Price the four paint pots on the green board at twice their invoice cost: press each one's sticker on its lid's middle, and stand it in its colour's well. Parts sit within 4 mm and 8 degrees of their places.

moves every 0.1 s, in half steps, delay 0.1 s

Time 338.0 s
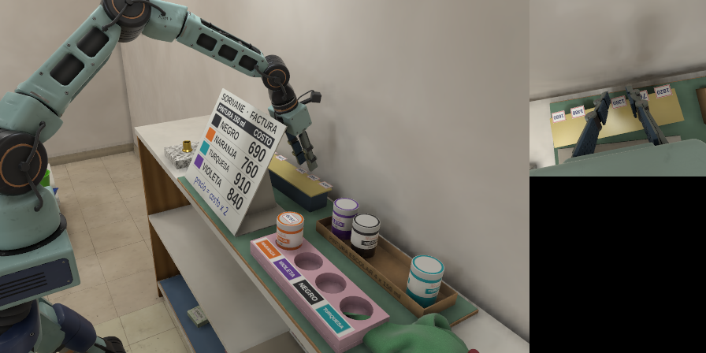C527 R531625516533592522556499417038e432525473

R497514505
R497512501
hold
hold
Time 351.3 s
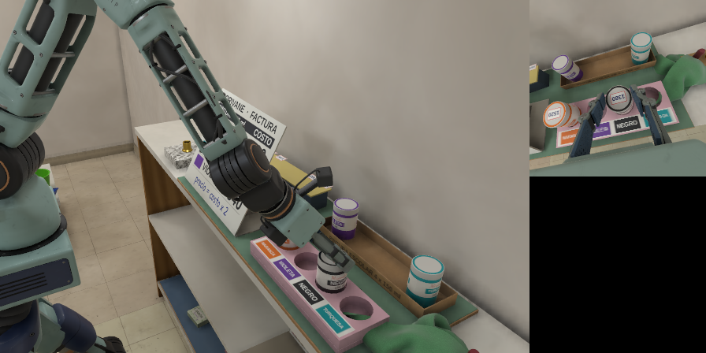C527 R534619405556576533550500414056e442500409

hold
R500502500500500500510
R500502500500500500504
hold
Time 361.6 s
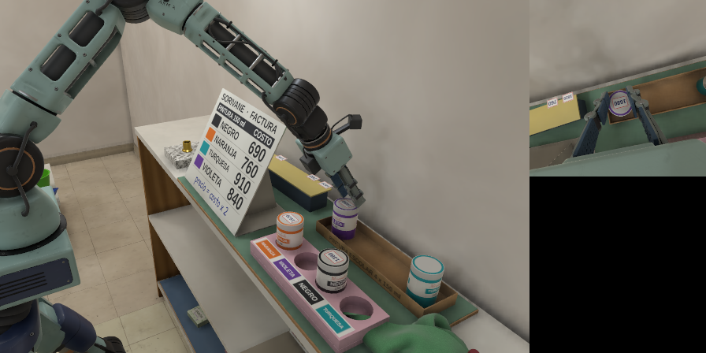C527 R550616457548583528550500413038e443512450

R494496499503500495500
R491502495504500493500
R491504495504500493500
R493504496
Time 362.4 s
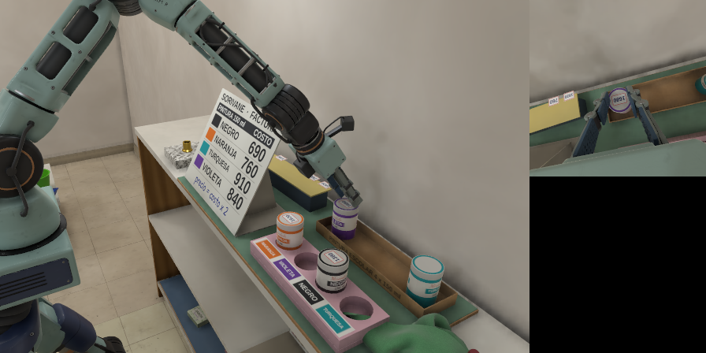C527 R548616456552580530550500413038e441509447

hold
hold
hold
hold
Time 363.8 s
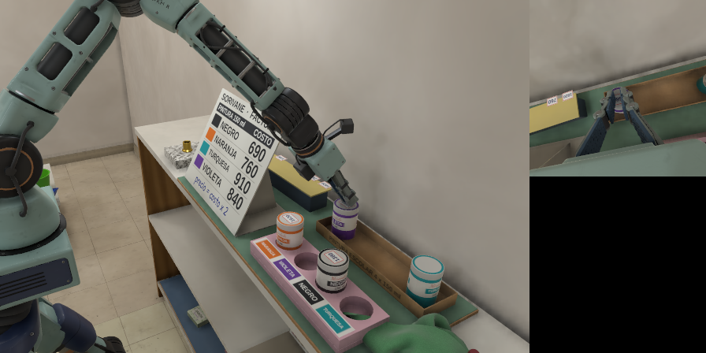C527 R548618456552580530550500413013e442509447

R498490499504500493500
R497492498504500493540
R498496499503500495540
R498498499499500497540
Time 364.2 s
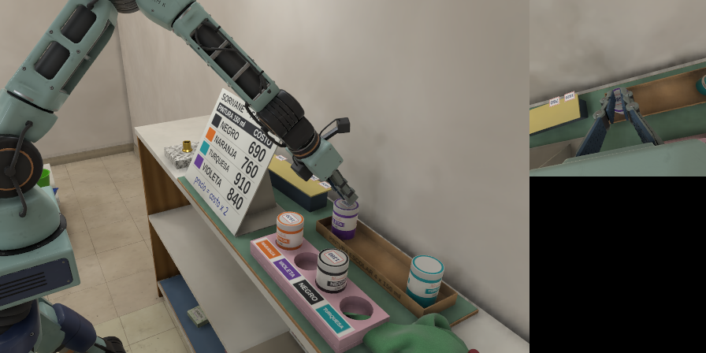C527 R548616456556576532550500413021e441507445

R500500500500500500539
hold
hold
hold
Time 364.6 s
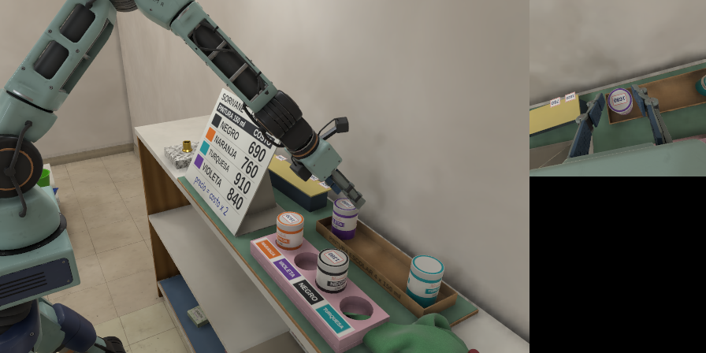C527 R548616456556576533550500413066e441507444

hold
R500510500
R500520500
R500522500
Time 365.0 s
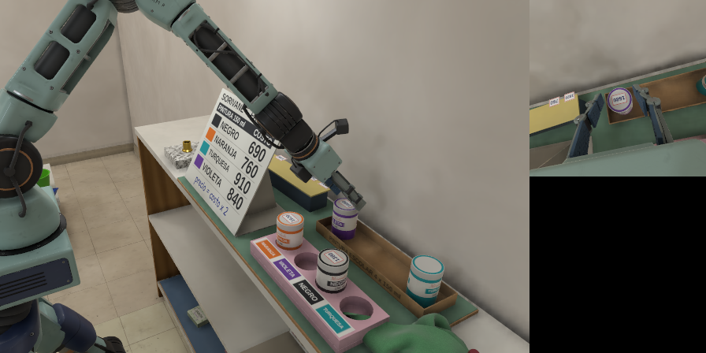C527 R548618456556576533550500413066e442508445

R500520500
R500512500
hold
hold
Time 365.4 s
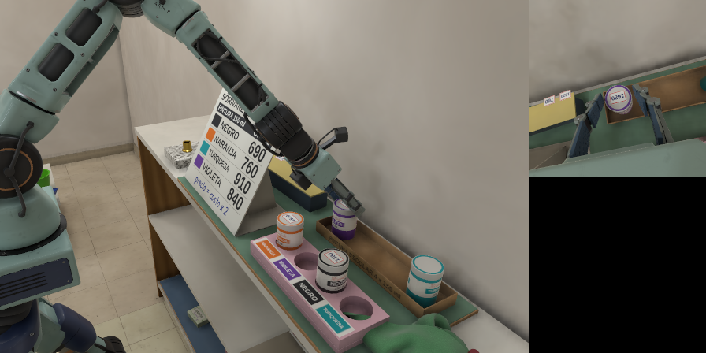C527 R548621456556576533550500413066e443510445

R500500500498500499485
hold
R500500500500500500500
hold
hold
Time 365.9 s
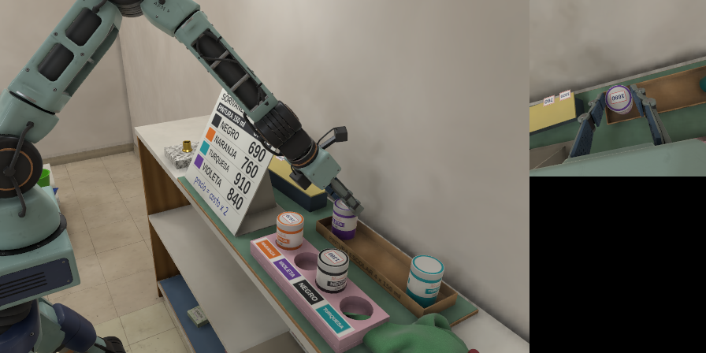C527 R548621456556576532550500413056e443510445

hold
R500500500500500500493
hold
hold
hold
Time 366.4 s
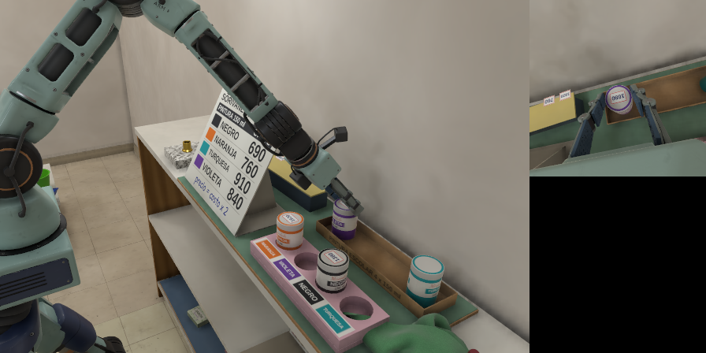C527 R548621456556576532550500413055e443510445

hold
R500480500500500500504
R498458496
R489446479
R477446461
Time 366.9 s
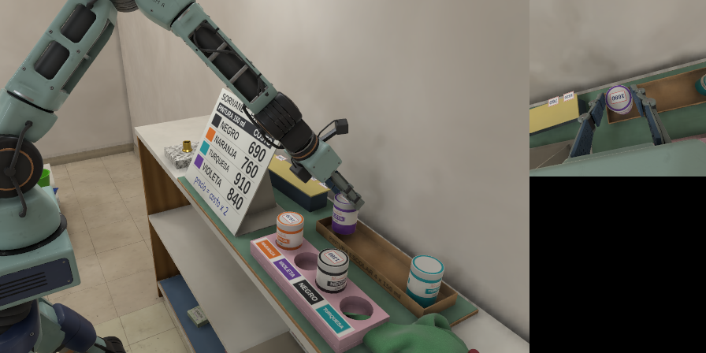C527 R547614454556576532550500413055e439505443

R463464436
R452486420
R448498416e479476464
R445498416
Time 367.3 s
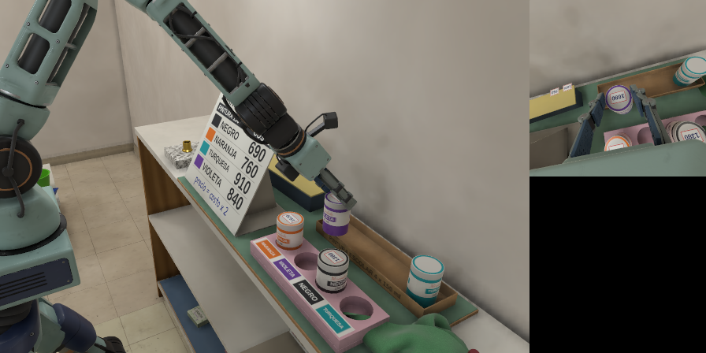C527 R537609438557576532550500413055e434499434

R442498421
R442500429
R454506447
R471512471499500502500
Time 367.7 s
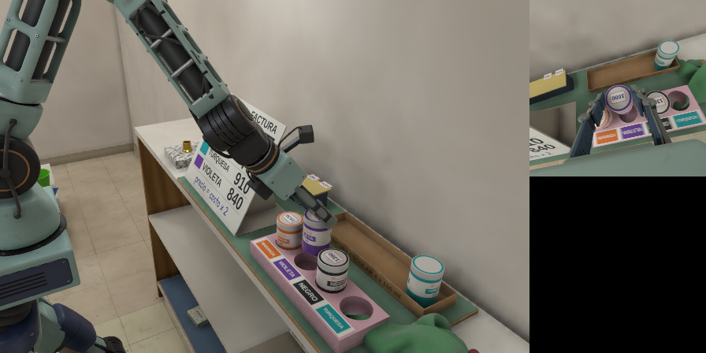C527 R526609423557576533550500413055e429494427

R487510487
hold
hold
hold
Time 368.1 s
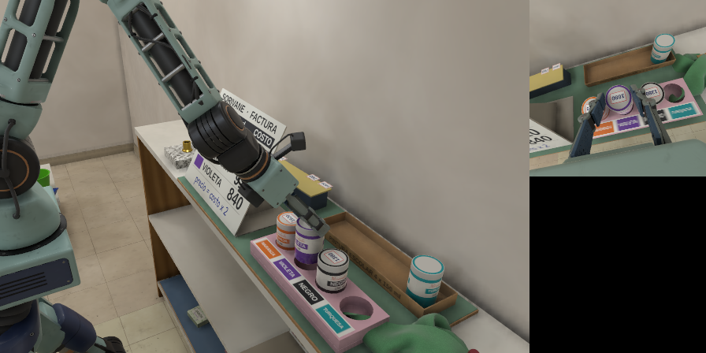C527 R524610421556576532550500413055e429494426

hold
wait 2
R501512498
R501524498
R500530500
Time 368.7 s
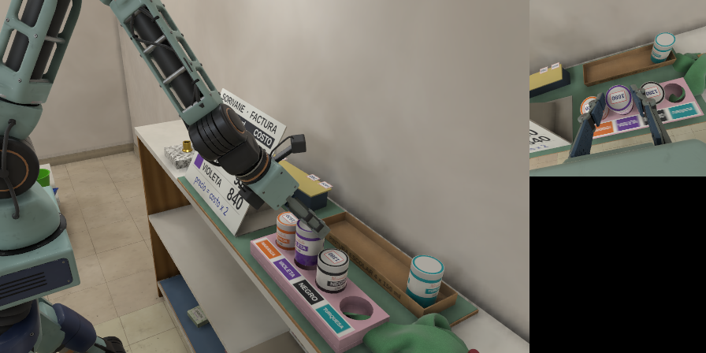C527 R524613421556576532550500413055e432496427

R498530499
R498524499
R500516500
R500506500
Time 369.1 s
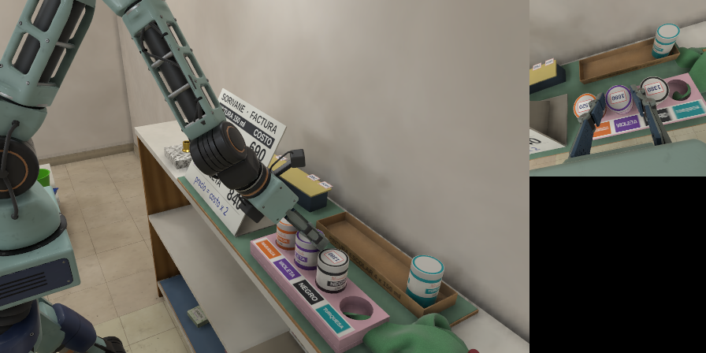C527 R524619421556576532550500413055e436498428

hold
hold
R498502499500500500510
R498502499500500500504
hold
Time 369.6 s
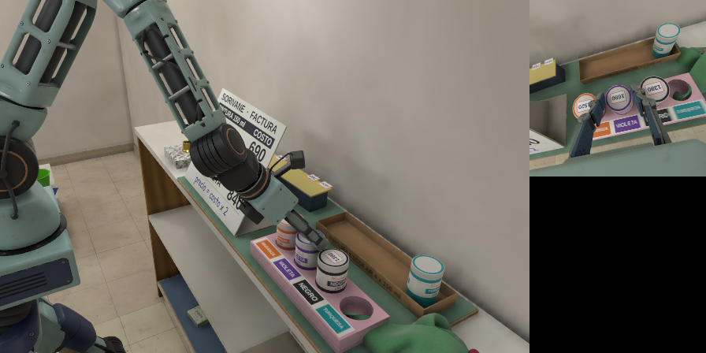C527 R524619421557576532550500413058e436498428

hold
hold
hold
R502478501
R503458506499500502500
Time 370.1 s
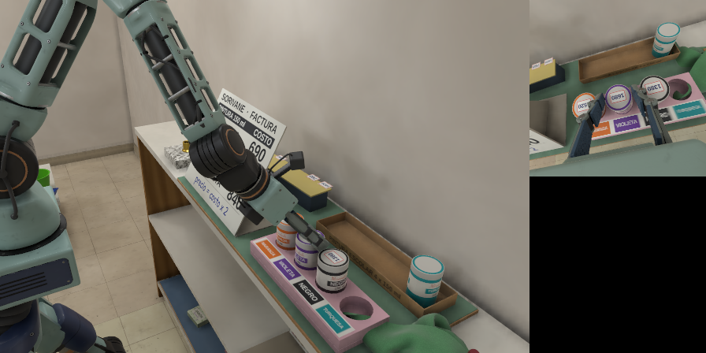C527 R524619421556576532550500413059e435498428

R516454535495498509500e466484510
R533460566491494515500e480498534
R546470583490494517500
R550478585490496513500
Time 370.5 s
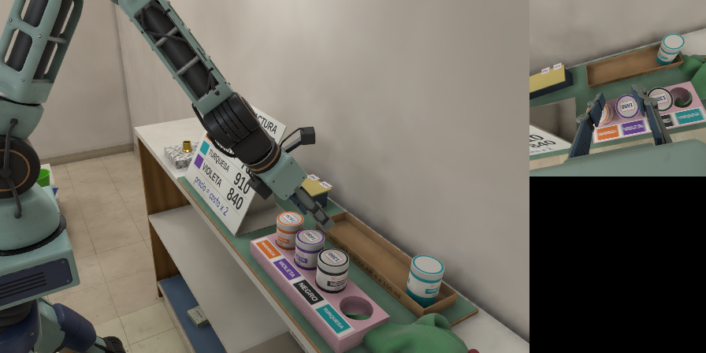C527 R529609431549582530552500415059e430497434

R549480587492496509500
R546480592495498509478
R541480592496498507500
R536482596497498505500
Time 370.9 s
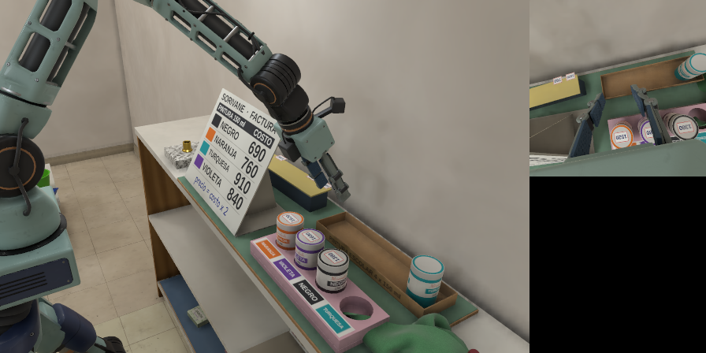C527 R539605450541587526554499416053e434504447

R529486596497498505500
R523490599497498505500
R516500602e506540552
R508516600499498502500
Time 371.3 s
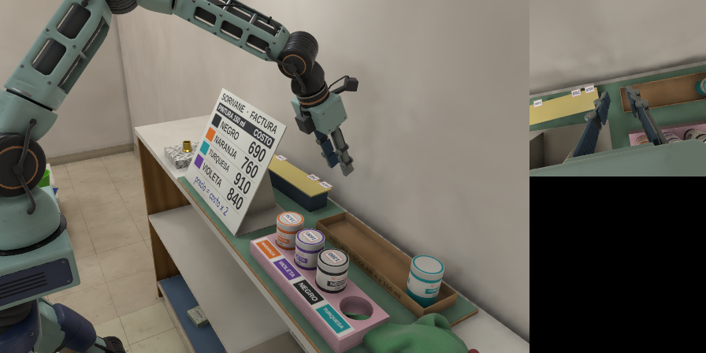C527 R545602472537590524556499417037e436512458

R502538592
R498558578
R497572561
R495572544
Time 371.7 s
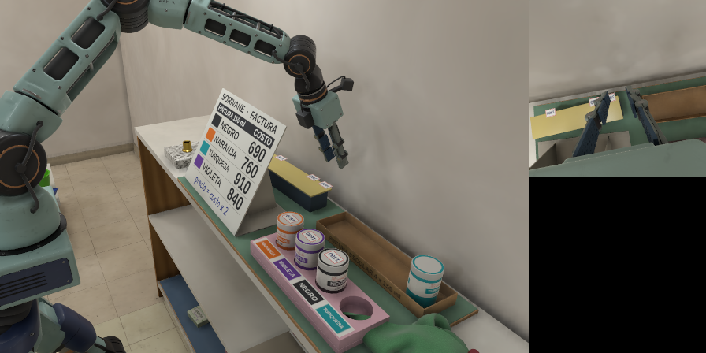C527 R545612491536590523556499417037e437521467

R497560524
R499544509
R500522500
R500506500502500501500
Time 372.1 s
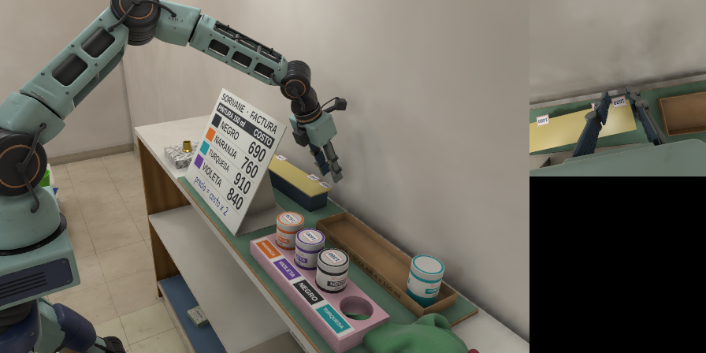C527 R545624495536590523556499417037e439525469

hold
hold
hold
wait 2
R498506503
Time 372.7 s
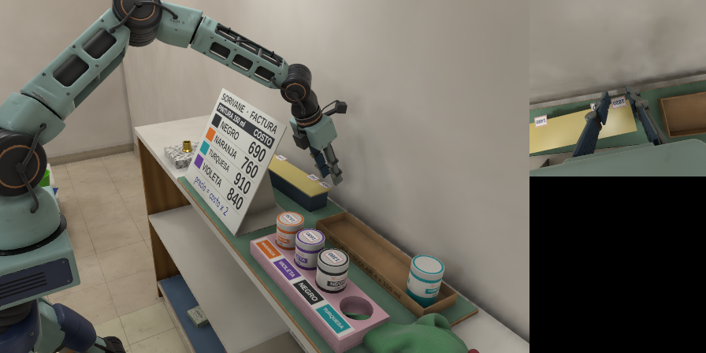C527 R545624495536590524556500417037e439526469

R496514507
R497516505
R499512502
R500506500
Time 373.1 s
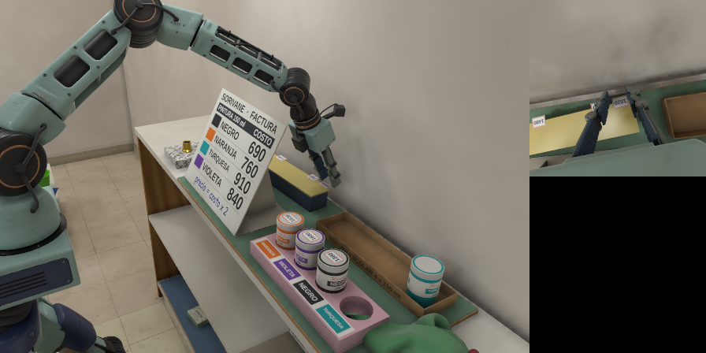C527 R544627496536590524556500417037e440527470

R500502500
hold
R500500500500500500494
hold
hold
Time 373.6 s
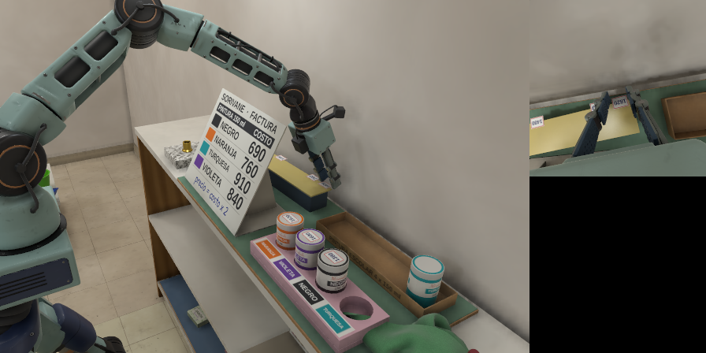C527 R544627496536590524556499417034e440527470

R500500500500500500496
R500500500
hold
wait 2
R500478500
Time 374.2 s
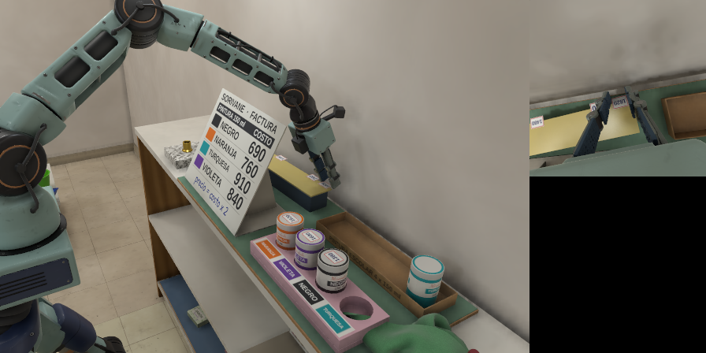C527 R544627496536590524556499417033e440527470

R501456498
R505440484
R512440468
R524448440500502500500e506482478
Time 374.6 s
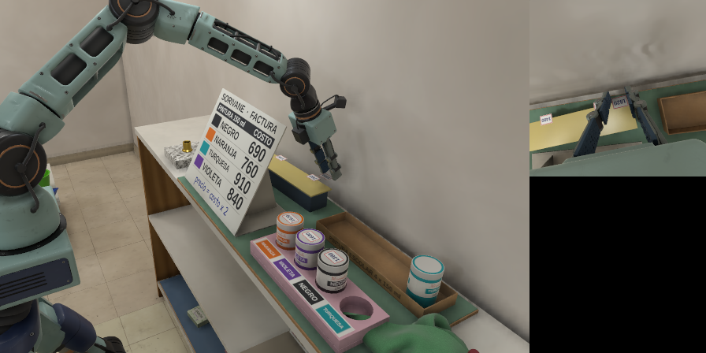C527 R545617494536590524556499417033e438522467

R533464417501506498500e515486471
R537478406500510496500
R537484401501512494500
R538490404501516494500
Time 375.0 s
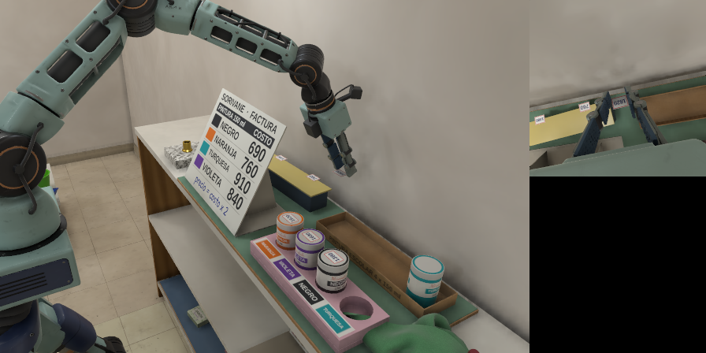C527 R552610476539589522552499414033e442519460

R536498403502518492500
R537502401502520492500
R536500400502520492500
R537502399501520491500
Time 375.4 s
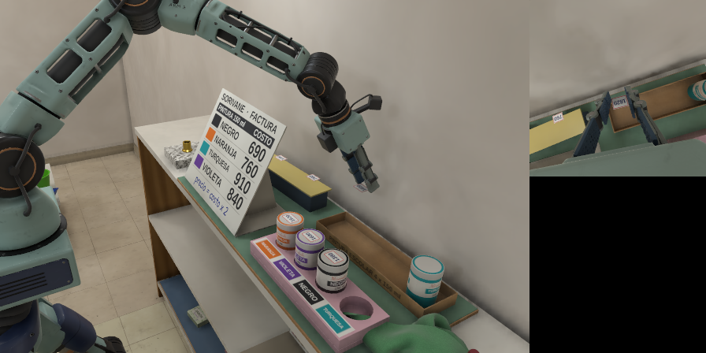C527 R561609455547586518539498408033e447518453

R534504399502522489500e524504475
R533504401503520490500e525506473
R534504399502518492500
R533504397502518492500
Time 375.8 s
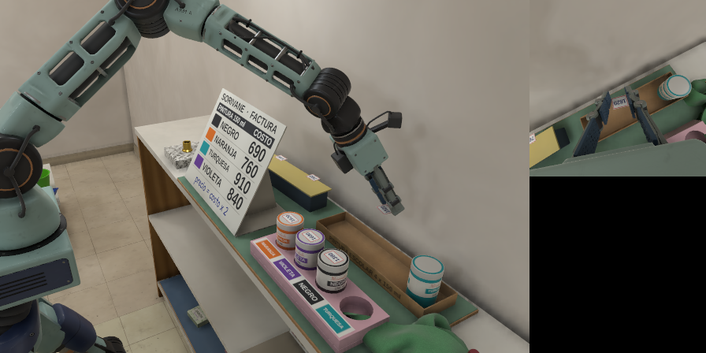C527 R568610432555583513525498403033e453519446

R531506400502518492500
R530506402502518492500
R528506410501516494500
R519512432501512494500
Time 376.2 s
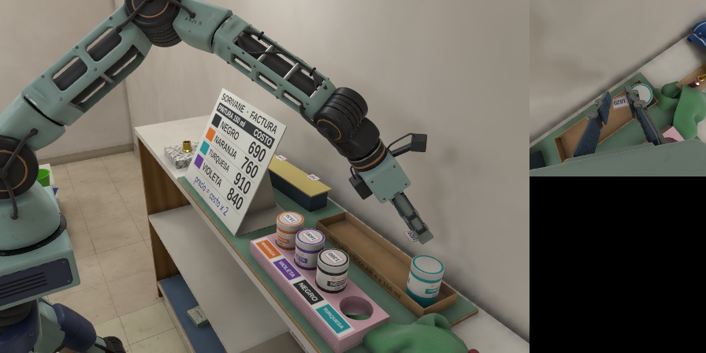C527 R576611411560579506512499401033e460522437

R511518462500508496500
R504512486
hold
R500500500
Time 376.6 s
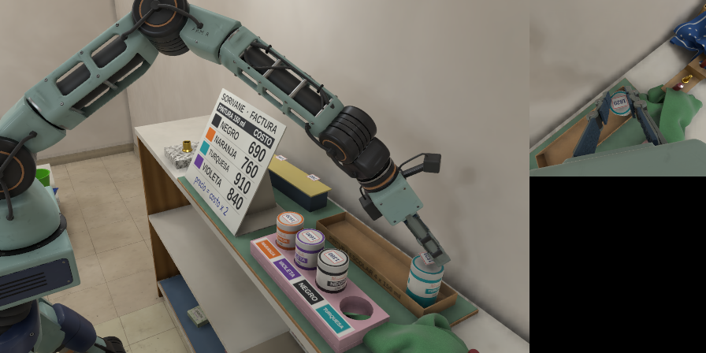C527 R578614403562578504507499400033e462523435

hold
hold
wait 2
R502508501
R503514502
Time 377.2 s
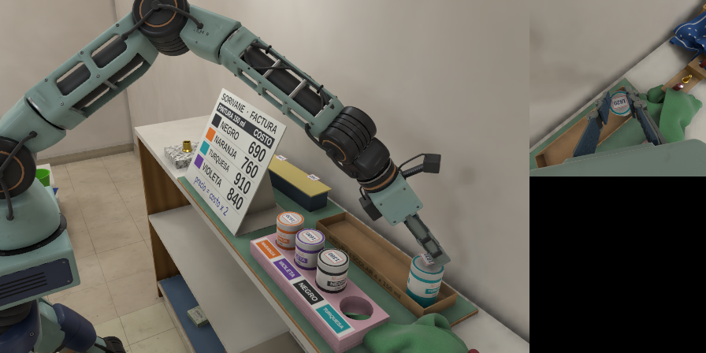C527 R578615403562578504507499400033e462523435

R502516501
R500512500
R499506502
hold
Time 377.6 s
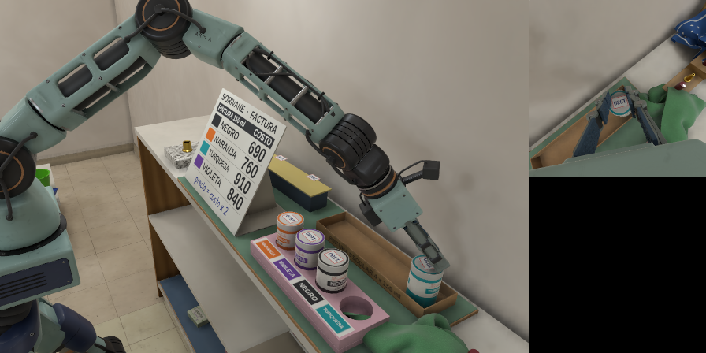C527 R578617403562578504507499400033e463524434

hold
hold
R500500500500500500510
R500500500500500500505
hold
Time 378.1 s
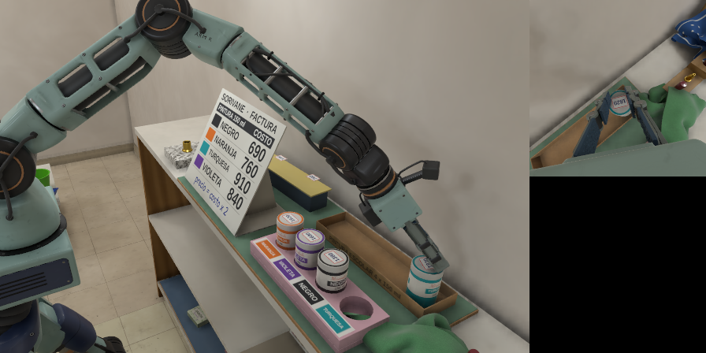C527 R578617404562578504507499400036e463524434

hold
hold
R500494500
R500488500
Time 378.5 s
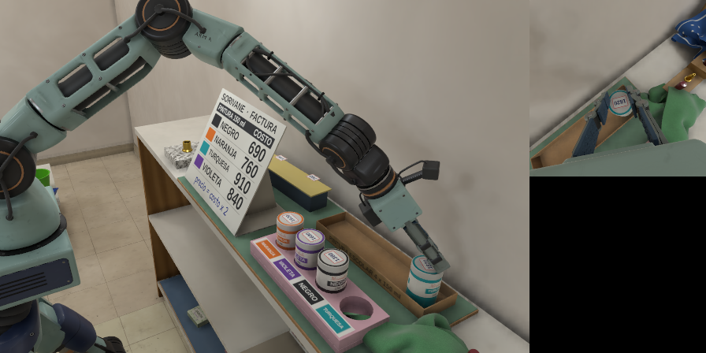C527 R578617403562578504507499400038e463524435

R496494500500500496500e494492503
R488504500500500493500
R489508498
R497502498
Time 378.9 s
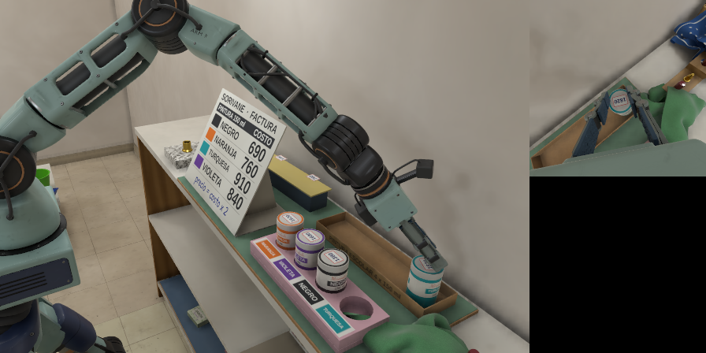C527 R577617404565576504507499400038e461522435

hold
R500500500500500500475
hold
hold
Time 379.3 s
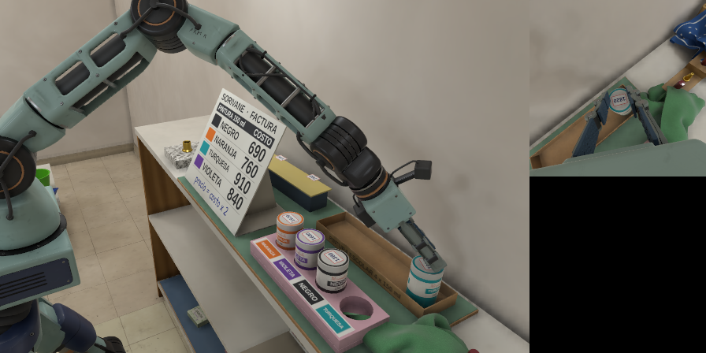C527 R577617403565576504507499400029e461522434

hold
hold
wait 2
R500504500
R500508500
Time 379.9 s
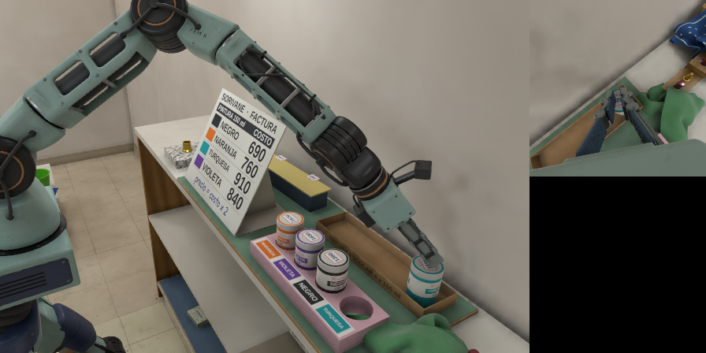C527 R577617403565576504507499400013e461522434

R500510500
R500508500
hold
R500506500
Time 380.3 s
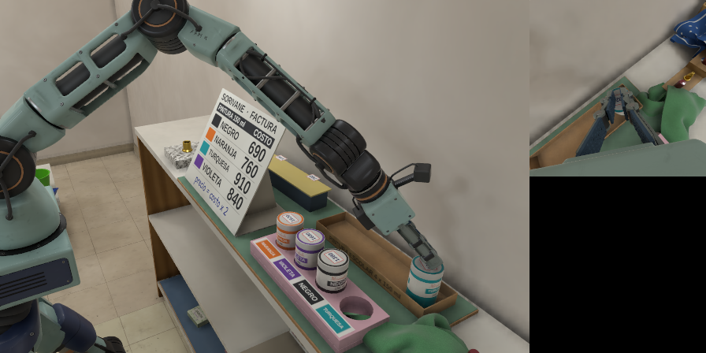C527 R577618403565576504507499400013e462522434

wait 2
R499500502500500500500
R499494502501500498500
R497490501500500496500
R497490498500500496540
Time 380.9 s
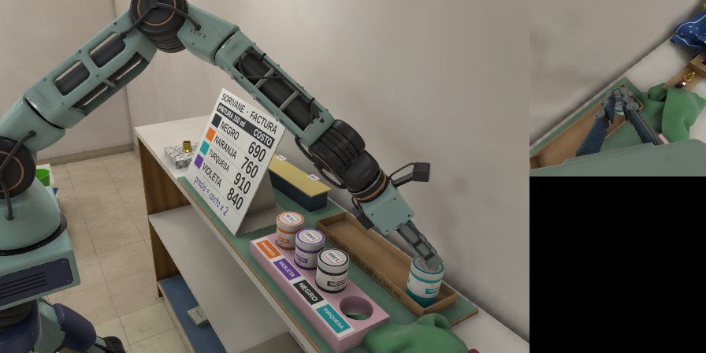C527 R576617403567574504507499400013e461521434

R498496499499500497540
R500500500501500498540
R501500503500500500535
hold
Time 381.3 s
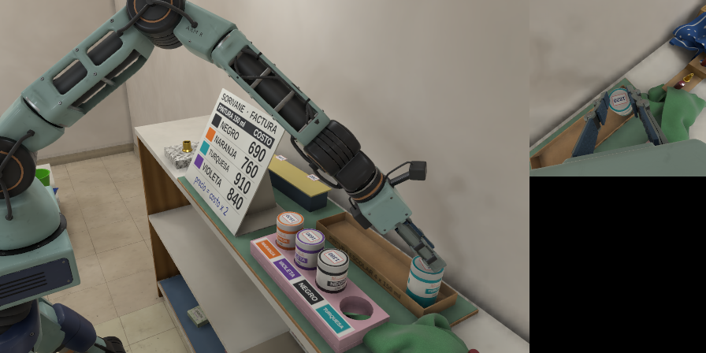C527 R576616403568574504506499400054e460520433

R500500500
hold
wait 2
R500510500
R500518500
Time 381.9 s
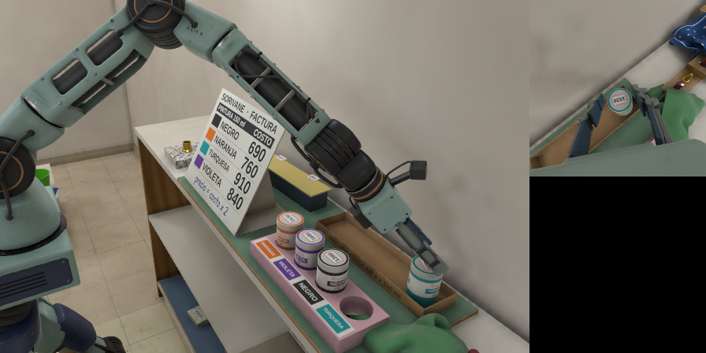C527 R576616403568574504507499400062e460520433

R500522500
R500520500
R501512498
hold
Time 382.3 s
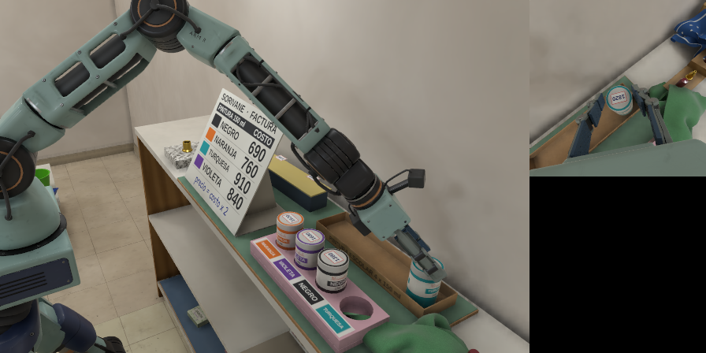C527 R576621403567574504507499400062e462522433

hold
R499500502500500500489
hold
R500500500
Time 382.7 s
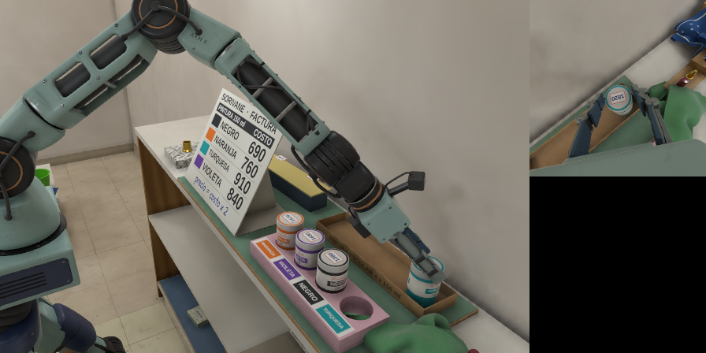C527 R576621403568574504507499400058e462522433

R500500500500500500491
hold
hold
R500478500
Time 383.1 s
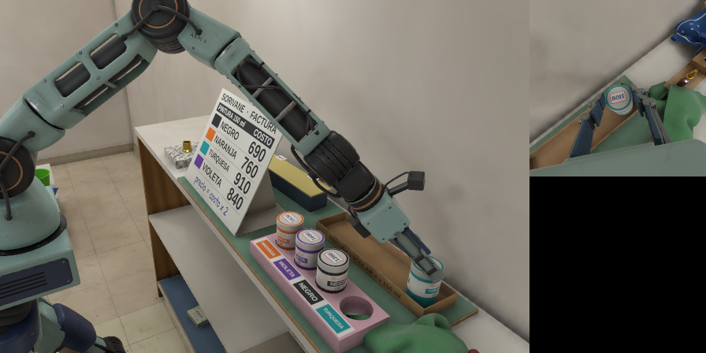C527 R576621403568574504507499400056e462522433

R497458498500498500500
R476444493501494498500
R453446486501490498500
R429464474500482500500
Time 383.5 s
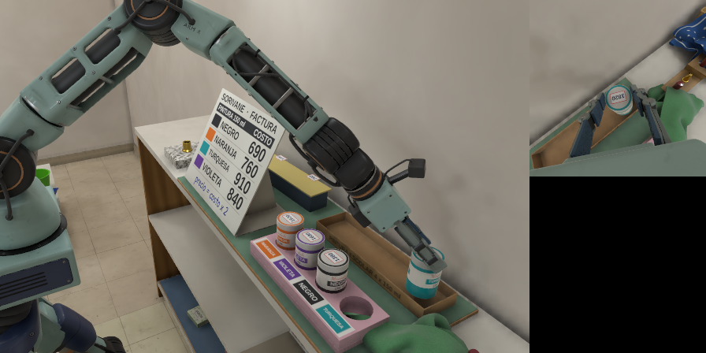C527 R573612402568573506510499400056e456514430

R412486469499474502500e463454460
R407496464502470501500e470464457
R410496463502468501500
R424496464499466502500
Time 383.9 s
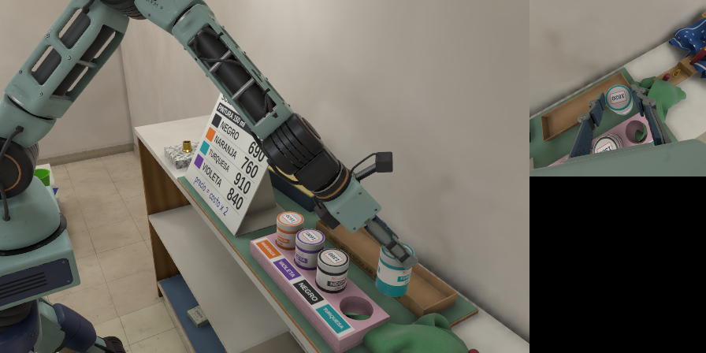C527 R554609395565573519528499404056e448505421

R440498467499466502500
R463506476500474500500
R482512487500484500500
R493510496
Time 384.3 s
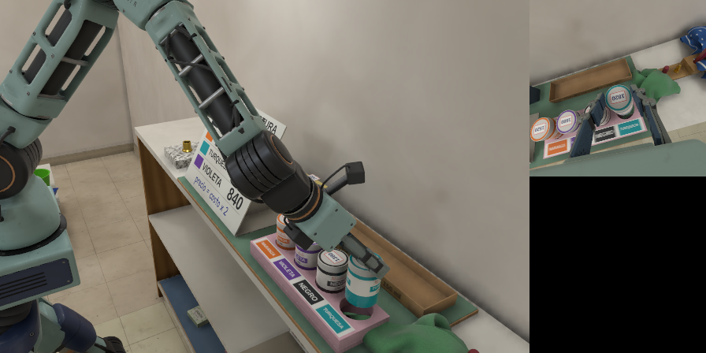C527 R543609389560573532548499412056e449505414

hold
hold
hold
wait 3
R500512500
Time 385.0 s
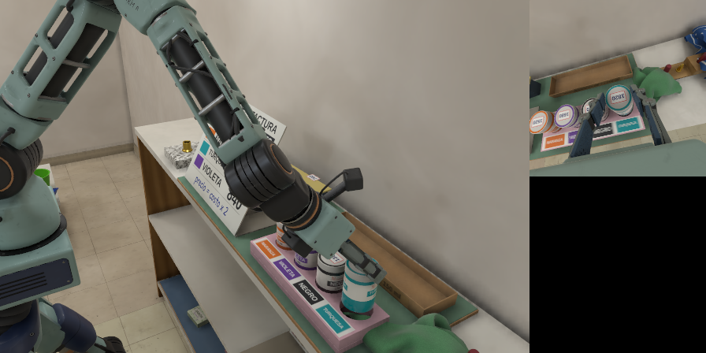C527 R542610389559574533550499413056e450505414

R498524499
R498530499
R498530499
R498524499
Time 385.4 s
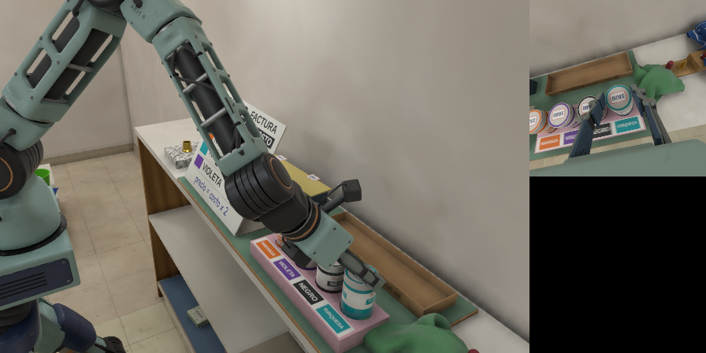C527 R542617389559574533550499413056e453508413

R500516500
hold
hold
hold
